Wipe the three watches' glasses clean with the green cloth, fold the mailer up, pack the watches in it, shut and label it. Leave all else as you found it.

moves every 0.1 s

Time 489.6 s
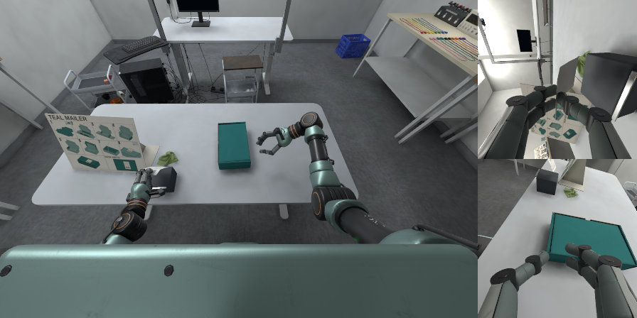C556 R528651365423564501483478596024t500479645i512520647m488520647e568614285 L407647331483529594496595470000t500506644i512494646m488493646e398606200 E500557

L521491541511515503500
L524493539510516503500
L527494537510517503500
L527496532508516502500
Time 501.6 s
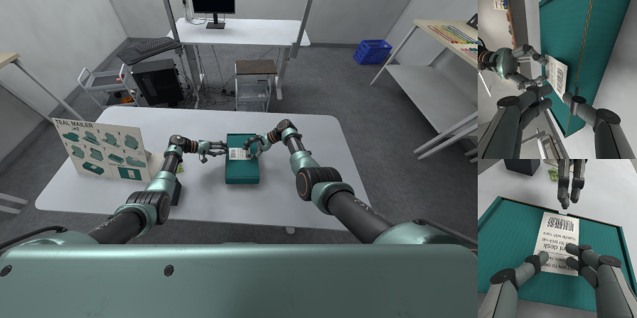C557 R512671372429571500481480596025t500478646i512520647m488520647e556604296 L481668371586548520451587500015t500516645i512485646m488485646e435616283 E500557

R503497497 L478513499500500506500
R504496497t500494501 L484521499500500504500
R506497498t500497500 L491525499500500503500
R508498499t500503499 L494526498500500503500
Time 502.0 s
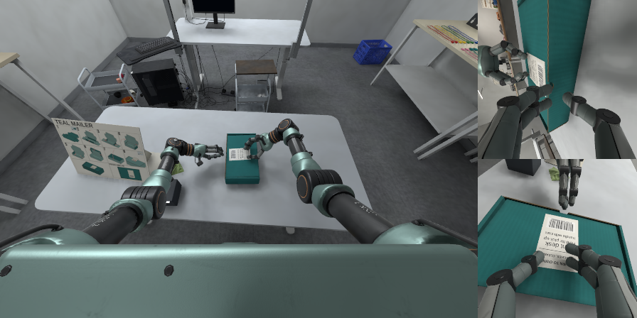C557 R514670371430571500481480596031t500471647i512520647m488520647e557606294 L475675371583552520447585500015t500516645i512485646m488485646e433614286 E500557

R507500499t500506499 L498523498500500503500
R504502498t500506499 L502518498500500503500
R502503498t500504499 L508509499
R500504499t500503499 L510503498
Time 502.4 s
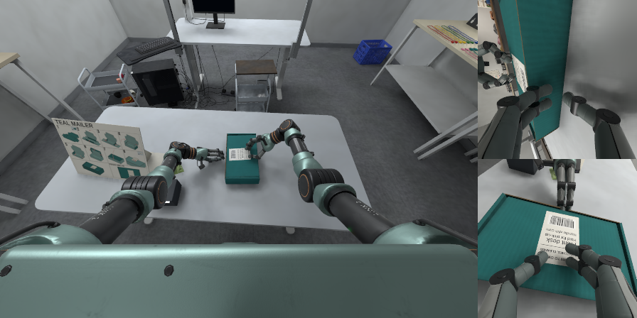C557 R515671371429571500480480596025t500477646i512520647m488520647e558605295 L476684371582554520444583500015t500516645i512485646m488485646e434609292 E500557

R494504499 L507499498
R487503499t500502500
R481503498
R480503498
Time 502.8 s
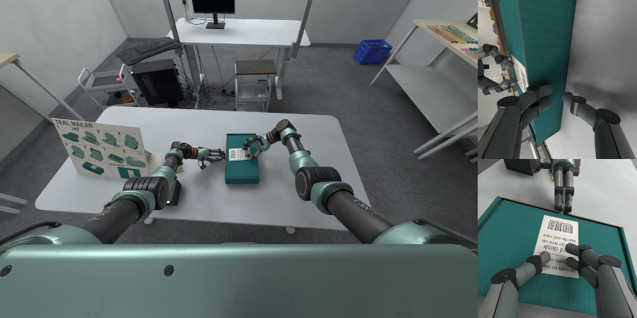C557 R511671372429571500480480596021t500481645i512520647m488520646e555604296 L477684371581555520444583500015t500516645i512485646m488485646e435609292 E500557

R480502497 L500499499
R480502496t500498501
R480502497t500497502
R481502498t500496502
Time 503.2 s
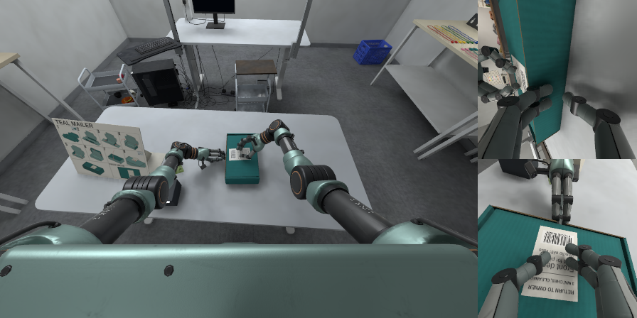C557 R503672372429571500480480596021t500482645i512520647m488520646e552603297 L477684371581555520444583500015t500516645i512485646m488485646e435609292 E500557

R481502497m500501500
R481502497t500495502
R480503496
R480503496
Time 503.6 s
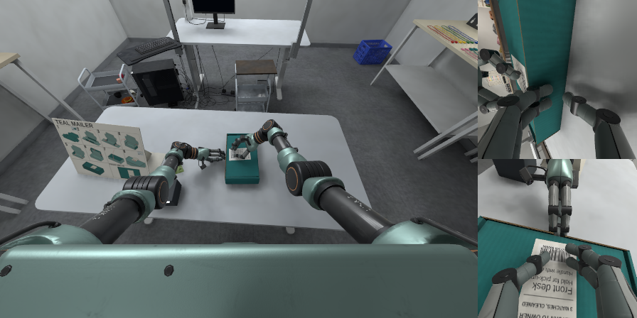C557 R496672372429571500480480596022t500481645i512520647m488520646e548600299 L477684371581555520444583500015t500516645i512485646m488485646e435609292 E500557

R481503497t500495501
R482501497t500494501 Li500499501
R489494497
R500484497t500495502 L499498499t500505500i500494501m500495500
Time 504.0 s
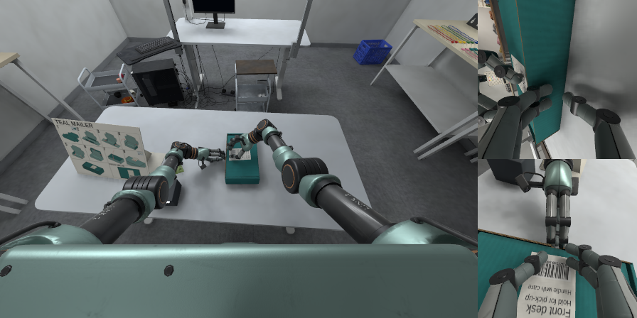C557 R491671372430571500480481596026t500477646i512520647m488520646e545598299 L478684371581555520444583500015t500516645i512485647m488485646e435609292 E500557

R515471497t500499500 L491496498t500513500i500484500m500487500
R528463497t500499499i500503500m500503500 L481494497t500517500i500482499m500483500
R534466497t500492499i500512500m500511500 L479485497i500488499
R535473499t500490499i500513500m500512500 L485475498
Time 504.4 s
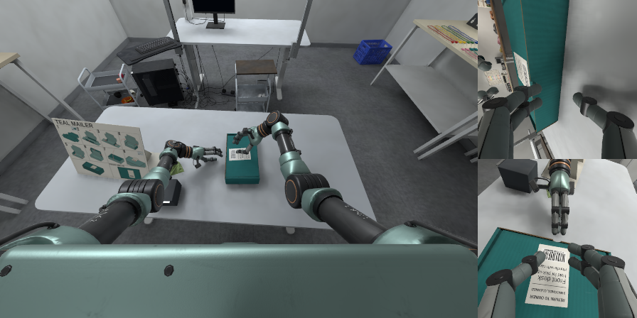C557 R500659371430571501481480596033t500473646i512523647m488524647e548607292 L471681371581555520444583500046t500532645i512469646m488470646e432610290 E500557

R535478499 L488468498t500502500i500498500
R542478500 L488460498
R549478499t500499500 L487454498
R553477499 L487451498
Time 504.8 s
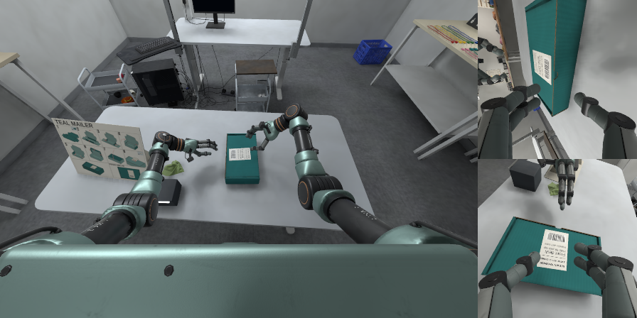C557 R519649371430571501481480596050t500466645i512533647m488533647e558609291 L466664371581555520444583500050t500534645i512467646m488467646e427616282 E500557

R550478499 L488453499
R534485499 L492468499
R514493499
hold
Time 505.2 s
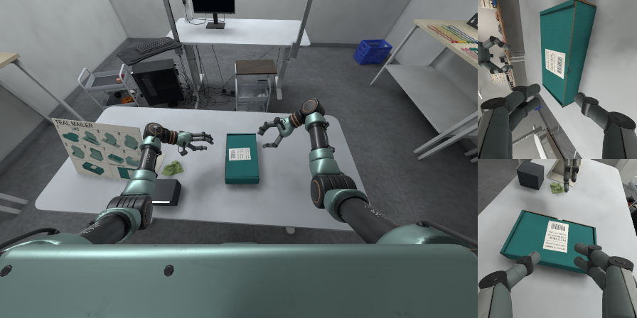C557 R530644371429571500481480596050t500466645i512533647m488533647e567609291 L462654371581555520444583500050t500534645i512467646m488467646e423616280 E500557

hold
hold
L500498499
hold
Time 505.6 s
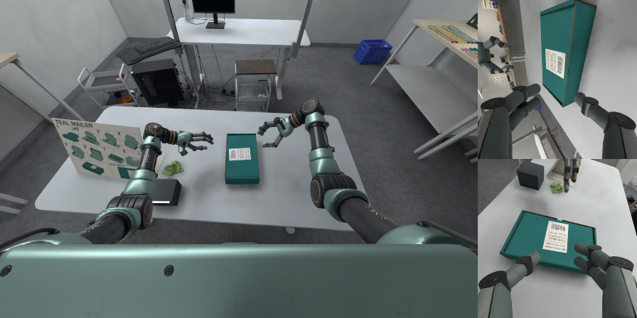C557 R530644371429571500480480596050t500466645i512533647m488533647e567608291 L463654371581555520444583500050t500534645i512467646m488467646e423616280 E500557

L499497499
R500499498
hold
hold
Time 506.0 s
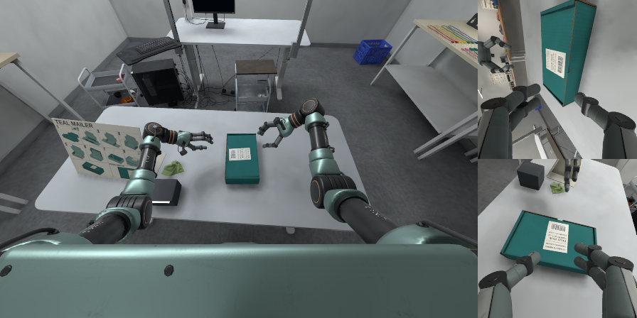C557 R530644371429571500480480596050t500466645i512533647m488533647e567609291 L462653371581555520444583500050t500534645i512467646m488467646e423616280 E500557

hold
hold
hold
hold
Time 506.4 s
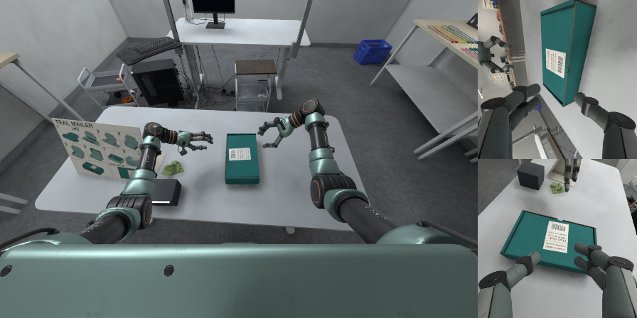C557 R530644371429571500480480596050t500466645i512533647m488533647e567609291 L462653371581555520444583500050t500534645i512467646m488467646e423616280 E500557

hold
hold
hold
hold
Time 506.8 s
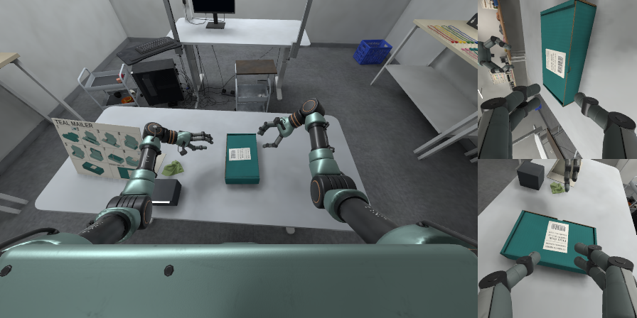C557 R530644371429571500481480596050t500466645i512533647m488533647e567609291 L462653371581555520444583500050t500534645i512467646m488467646e423616280 E500557

hold
hold
hold
hold
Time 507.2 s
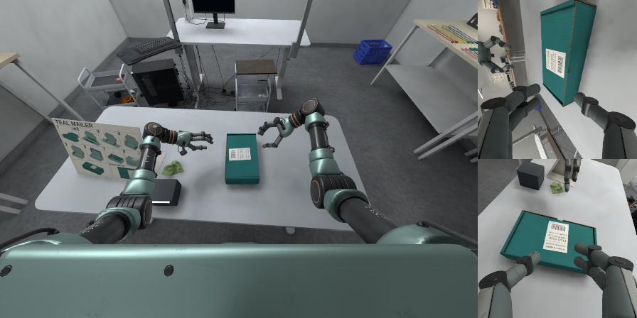C557 R530644371429571500481480596050t500466645i512533647m488533647e567609291 L462653371581555520444583500050t500534645i512467646m488467646e423616280 E500557

done
